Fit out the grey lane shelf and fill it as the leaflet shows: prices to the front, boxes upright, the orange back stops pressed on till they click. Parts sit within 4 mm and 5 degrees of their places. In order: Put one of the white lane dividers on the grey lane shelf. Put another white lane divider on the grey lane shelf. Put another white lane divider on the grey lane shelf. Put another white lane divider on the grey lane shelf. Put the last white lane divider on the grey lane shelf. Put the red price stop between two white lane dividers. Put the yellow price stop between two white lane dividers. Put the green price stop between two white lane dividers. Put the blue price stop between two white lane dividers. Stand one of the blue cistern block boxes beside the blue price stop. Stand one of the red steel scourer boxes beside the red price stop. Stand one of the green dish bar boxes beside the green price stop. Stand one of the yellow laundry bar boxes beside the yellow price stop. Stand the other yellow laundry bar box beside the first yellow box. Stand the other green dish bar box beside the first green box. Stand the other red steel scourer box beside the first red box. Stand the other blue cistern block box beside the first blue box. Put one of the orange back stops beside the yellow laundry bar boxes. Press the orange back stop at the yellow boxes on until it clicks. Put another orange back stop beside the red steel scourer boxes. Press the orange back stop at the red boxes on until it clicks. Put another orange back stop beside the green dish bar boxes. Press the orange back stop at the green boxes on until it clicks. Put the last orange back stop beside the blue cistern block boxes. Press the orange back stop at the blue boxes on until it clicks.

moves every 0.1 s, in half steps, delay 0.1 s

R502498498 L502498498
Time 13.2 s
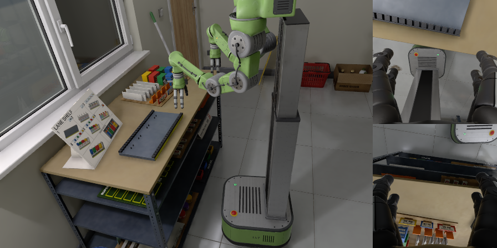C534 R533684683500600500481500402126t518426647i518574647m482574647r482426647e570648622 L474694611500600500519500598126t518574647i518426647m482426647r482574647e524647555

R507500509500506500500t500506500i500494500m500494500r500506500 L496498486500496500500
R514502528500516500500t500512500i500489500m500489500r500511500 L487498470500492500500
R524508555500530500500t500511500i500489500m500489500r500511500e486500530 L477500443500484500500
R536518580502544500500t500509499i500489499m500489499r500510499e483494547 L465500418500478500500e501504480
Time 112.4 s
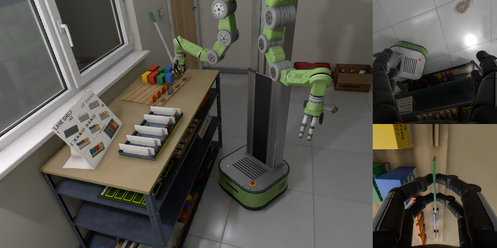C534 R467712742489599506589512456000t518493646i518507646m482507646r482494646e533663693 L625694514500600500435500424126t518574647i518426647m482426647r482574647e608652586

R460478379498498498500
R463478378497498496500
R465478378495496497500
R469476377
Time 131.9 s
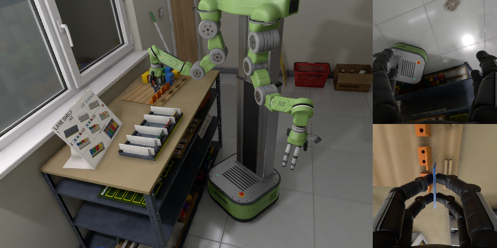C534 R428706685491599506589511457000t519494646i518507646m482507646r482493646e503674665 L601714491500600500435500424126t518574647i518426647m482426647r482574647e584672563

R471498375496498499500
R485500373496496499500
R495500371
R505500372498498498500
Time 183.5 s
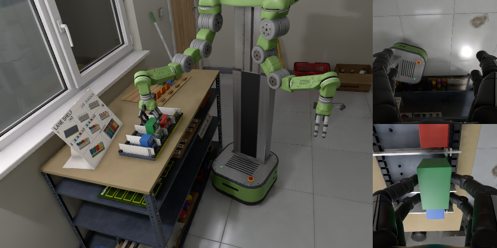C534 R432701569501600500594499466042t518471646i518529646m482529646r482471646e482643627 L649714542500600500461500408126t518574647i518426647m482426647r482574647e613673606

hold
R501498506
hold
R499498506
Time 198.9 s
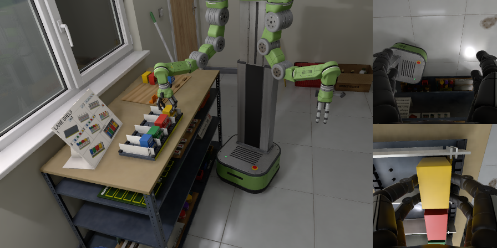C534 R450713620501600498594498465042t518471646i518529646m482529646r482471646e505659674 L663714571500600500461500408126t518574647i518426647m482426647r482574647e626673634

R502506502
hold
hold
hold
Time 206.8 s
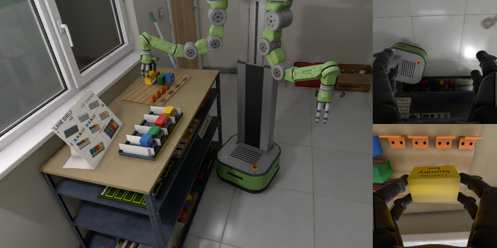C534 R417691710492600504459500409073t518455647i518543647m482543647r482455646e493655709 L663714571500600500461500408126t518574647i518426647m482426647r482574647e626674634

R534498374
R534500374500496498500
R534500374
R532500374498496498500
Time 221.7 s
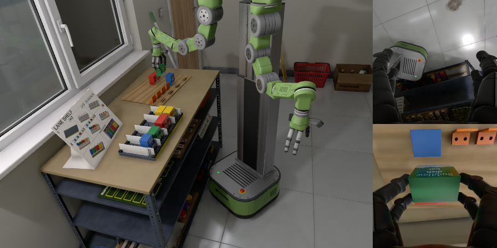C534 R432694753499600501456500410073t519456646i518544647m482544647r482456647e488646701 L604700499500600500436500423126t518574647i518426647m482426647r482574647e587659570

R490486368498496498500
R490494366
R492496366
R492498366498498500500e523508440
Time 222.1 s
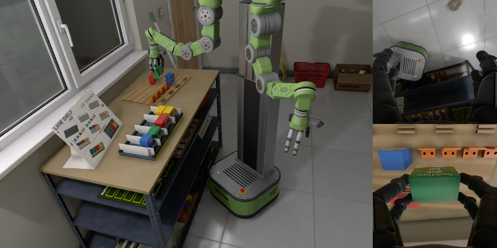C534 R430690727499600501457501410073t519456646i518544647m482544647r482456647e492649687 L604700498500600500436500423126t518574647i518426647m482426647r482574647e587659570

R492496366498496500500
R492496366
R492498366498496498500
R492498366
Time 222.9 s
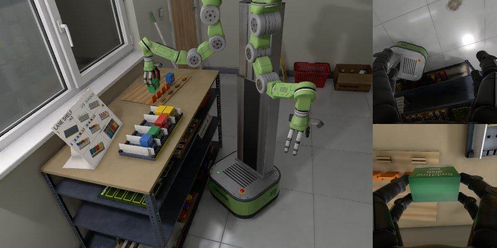C534 R426690672500600501460501408073t519456646i518544647m482544647r482456647e499653667 L604700498500600500436500423126t518574647i518426647m482426647r482574647e587659570

R492496366496498501500
R490496366496498501500
R490496366498496500500
R492496368
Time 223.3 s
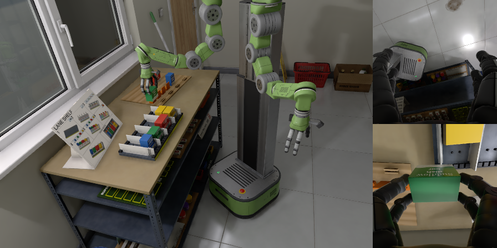C534 R424690644500600501462501408073t519456646i518544647m482544647r482456647e495654659 L604700498500600500436500423126t518574647i518426647m482426647r482574647e587659570

R492496368
R492494368496498503500
R492494368496496503500
R492494368
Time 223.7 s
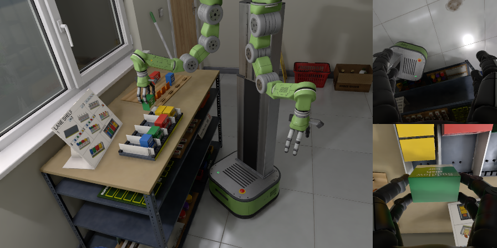C534 R422690617500600501463501407073t519456646i518544647m482544647r482456647e488653647 L604700498500600500436500423126t518574647i518426647m482426647r482574647e587659570

R492494368498496500500
R493496370
R494502378
R494510394496498503500
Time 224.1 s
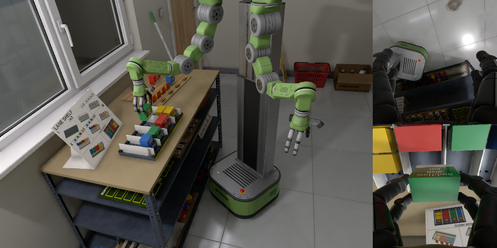C534 R421690589500600501465501406073t519456646i518544647m482544647r482456647e481648632 L604700498500600500436500423126t518574647i518426647m482426647r482574647e587659570

R495516428
R498520460
R500512486
hold
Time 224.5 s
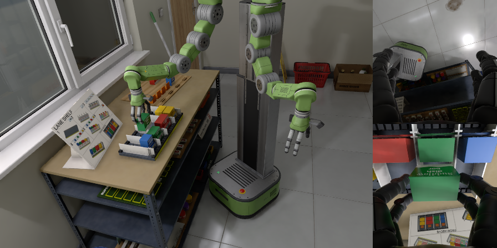C534 R420694573500600501466501406073t519456646i518544647m482544647r482456647e478642623 L604701498500600500436500423126t518574647i518426647m482426647r482574647e587659570

hold
hold
hold
hold
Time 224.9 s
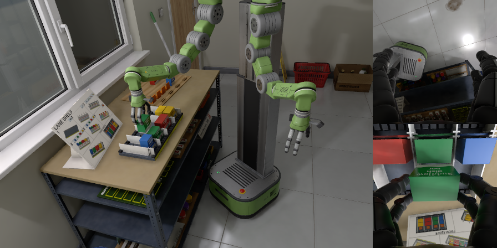C534 R420695572499600500466500406073t519456646i518544647m482544647r482456647e478642623 L604700498500600500436500423126t518574647i518426647m482426647r482574647e587659570

hold
R501496504
hold
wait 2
R501510506
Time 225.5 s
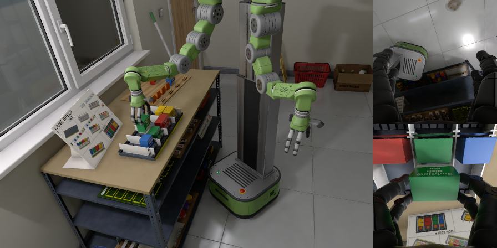C534 R420695572499600500466500406073t519456646i518544647m482544647r482456647e478642623 L604700498500600500436500423126t518574647i518426647m482426647r482574647e587659570

R501526506500498498500
R501540506
R501544504
R503550504
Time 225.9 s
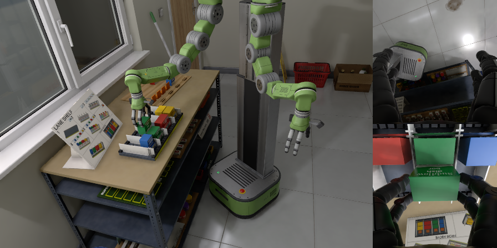C534 R420700573500600500467500406073t519456646i518544647m482544647r482456647e478643623 L604700498500600500436500423126t518574647i518426647m482426647r482574647e587659570

R502546502
R502538502
R502528502
R500518502
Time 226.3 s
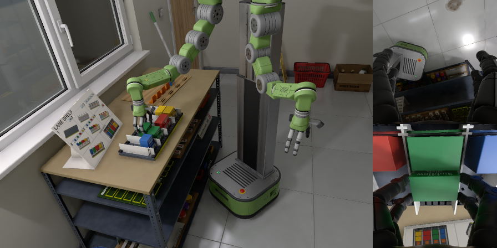C534 R420711573501600500467500406073t519456646i518544647m482544647r482456647e478643623 L604700498500600500436500423126t518574647i518426647m482426647r482574647e587659570

R501512504
R501504504
hold
hold
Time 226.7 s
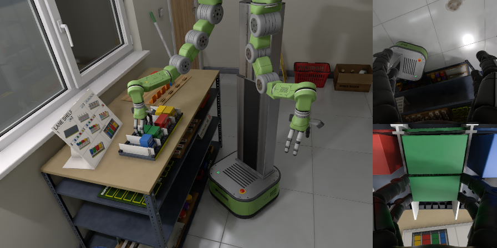C534 R420714573500600500467500406073t519456646i518544647m482544647r482456647e478643623 L604700498500600500436500423126t518574647i518426647m482426647r482574647e587659570

R500500502t500507499i500489499m500489499r500511499
Rt500499500i500499500m500499500r500500501
R503498504i500501500m500501500r500499500
Rt500499500i500502500m500502500r500499500
Rt500499500i500502500m500502500r500499500
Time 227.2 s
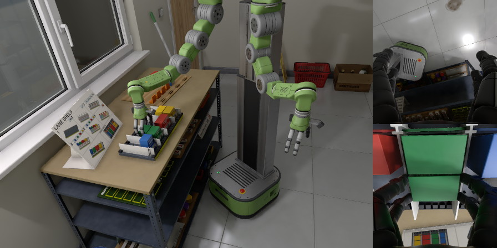C534 R420714573500600500467500406076t519454646i518545647m482545647r482454647e478643623 L604700498500600500436500423126t518574647i518426647m482426647r482574647e587659570

Rt500498500i500502500m500502500r500498500
R501496504t500498500i500502500m500502500r500498500
R501478506i500502500
R500458514t500498500i500503500m500502500r500498500
R501446546500502502500t500493500i500508500m500507500r500493500
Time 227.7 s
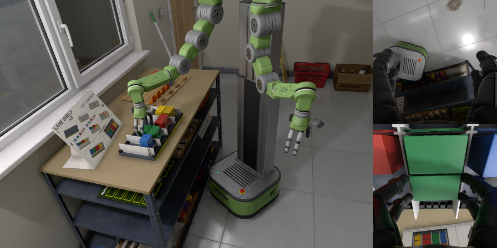C534 R420712573500600500467500406081t519452646i518548647m482548647r482452647e478644624 L604700498500600500436500423126t518574647i518426647m482426647r482574647e587659570

R500448583502502502500t500487500i500513500m500513500r500487500
R501464613502502502500t500488500i500512500m500513500r500487500
R500482632502502502500
R499498640504504501500
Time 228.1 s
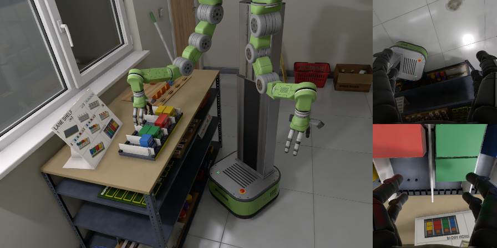C534 R419702587498600500466499406103t519440647i518559647m482559647r482441647e482651633 L604700498500600500436500423126t518574647i518426647m482426647r482574647e587659570

R499502640504504501500r500499500
R498504638504502501500
R499504640504502501500
R499504640505504503500
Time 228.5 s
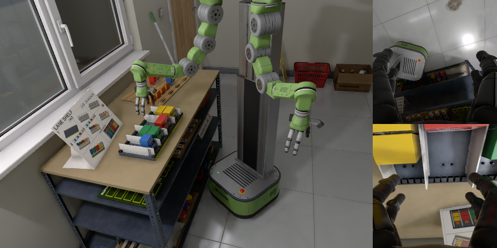C534 R419702616496600501464499407109t519438646i518562647m482562647r482437647e488659647 L604700498500600500436500423126t518574647i518426647m482426647r482574647e587659570

R501506639
R501504639503502504500
R501504639505502503500
R499504640505504503500
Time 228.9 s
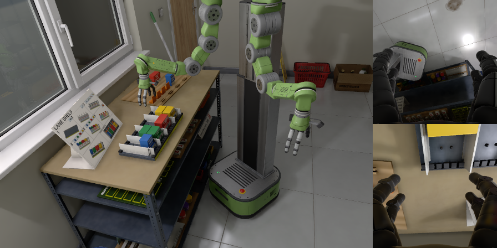C534 R418703644494600502463499407109t519437646i518562647m482562647r482437647e494663658 L604700498500600500436500423126t518574647i518426647m482426647r482574647e587659570

R499506640
R499506640502504502500
R499504640505504503500
R501502639
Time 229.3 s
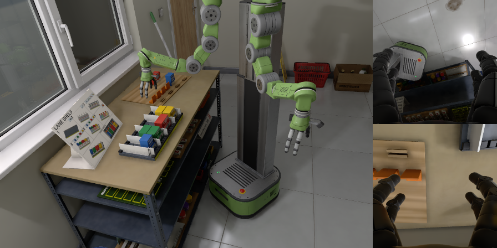C534 R418704672492600503460500408109t519437646i518562647m482562647r482437647e496664667 L604700498500600500436500423126t518574647i518426647m482426647r482574647e587659570

R500502637505502503500
R500504637503504504500
R500504637503504504500
R501502639503502504500
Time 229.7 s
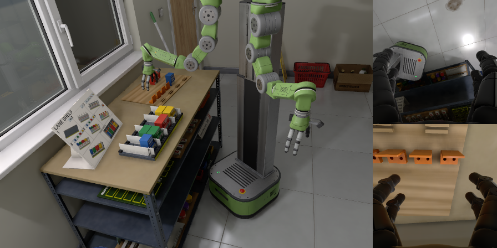C534 R417705700490599504459500409109t519437646i518562647m482562647r482437647e494662676 L604700498500600500436500423126t518574647i518426647m482426647r482574647e587659570

R501502639505502503500
R501502639505504505500
R502502637
R502502637503504504500
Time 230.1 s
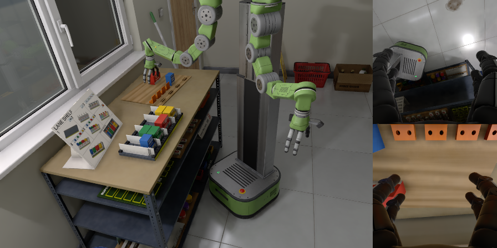C534 R416706729488599506457500410109t519437646i518562647m482562647r482437647e489658687 L604700498500600500436500423126t518574647i518426647m482426647r482574647e587659570

R500502637503504504500
R501504627503502506500
R501506613503502506500
R502514579
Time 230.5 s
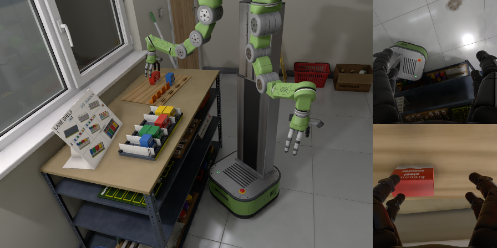C534 R416707756486599506455499411109t519437646i518562647m482562647r482437647e483649703 L604700498500600500436500423126t518574647i518426647m482426647r482574647e587659570

R503518546
R503514520
hold
hold
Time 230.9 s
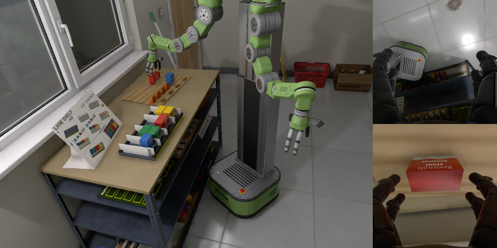C534 R416710768485599507455499411109t519437646i518562647m482562647r482437647e481643710 L604700499500600500436500423126t518574647i518426647m482426647r482574647e587659570

hold
hold
hold
R502498498
hold
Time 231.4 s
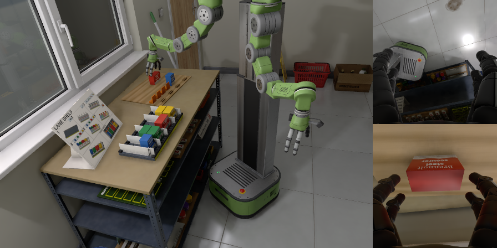C534 R416710768484599507455500411109t519437646i518562647m482563647r482437647e481643710 L604700499500600500436500423126t518574647i518426647m482426647r482574647e587659570

hold
hold
R503512495502500500500
R505524495
R505530495
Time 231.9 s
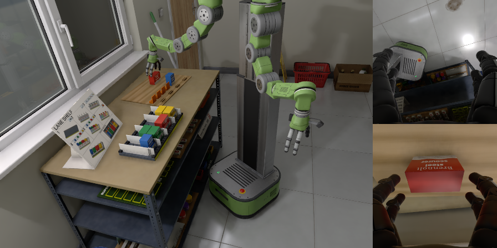C534 R416712768485599508455500411109t519437646i518562647m482563647r482437647e481643710 L604700498500600500436500423126t518574647i518426647m482426647r482574647e587659570

R502526498t500504500i500498500m500498500r500502500
R502516500t500509500i500492500m500492500r500508500
R502506500t500512500i500488500m500488500r500511500
Rt500505500i500499500m500499500r500502500
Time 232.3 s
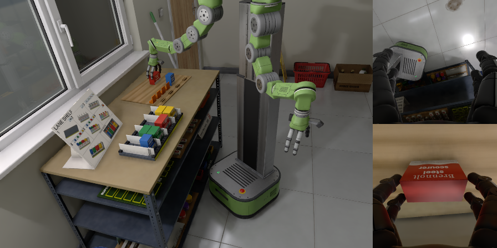C534 R416717768485598508455500411099t519443646i518558647m482558647r482442647e481644710 L604700499500600500436500423126t518574647i518426647m482426647r482574647e587659570

Rt500502501i500494501m500494501r500505501
R502498500t500509501i500484501m500484501r500515501
R502498500t500515501i500473500m500474500r500525500
R502496500t500516500i500475500m500476500
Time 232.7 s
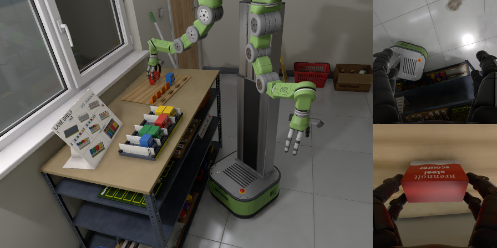C534 R416717767485598508455500411094t519445647i518555647m482555647r482445647e481644710 L604700498500600500436500423126t518574647i518426647m482426647r482574647e587659570

R503480495i500477500
R504460485m500478500
R504446459500498502500
R507442428
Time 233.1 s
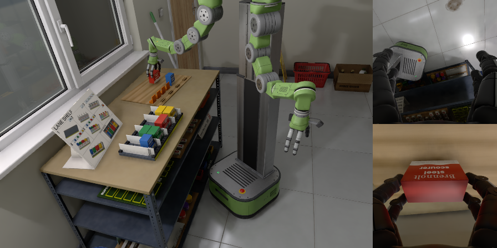C534 R416712766484598508455500411093t519445647i518554647m482554647r482445647e482645708 L604700499500600500436500423126t518574647i518426647m482426647r482574647e587659570

R509452398500498500500
R510466379500496498500
R511480371
R509484371
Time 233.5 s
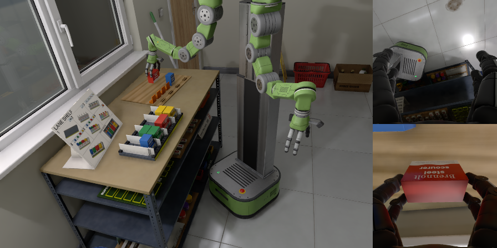C534 R418703744484598509457501410093t519445647i518554647m482554647r482445647e488655695 L604700498500600500436500423126t518574647i518426647m482426647r482574647e587659570

R511486371498496500500
R511488371
R511488371498496498500
R511486371
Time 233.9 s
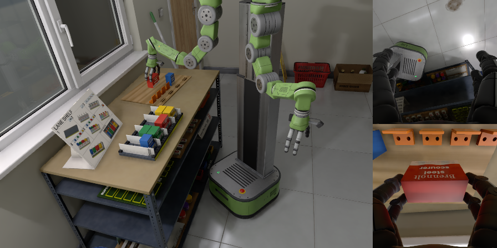C534 R420700718483598509458501409093t519445647i518554647m482554647r482445647e496662682 L604700498500600500436500423126t518574647i518426647m482426647r482574647e587659570

R511486371498496498500
R511488371
R511488371498496500500
R509486371
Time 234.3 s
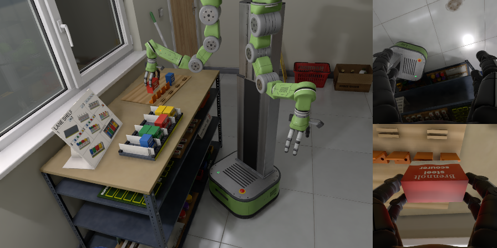C534 R422698691484598508460501408093t519445647i518554647m482554647r482445647e502664672 L604700498500600500436500423126t518574647i518426647m482426647r482574647e587659570

R511486371
R511486371498496498500
R511486373
R511488373498496500500
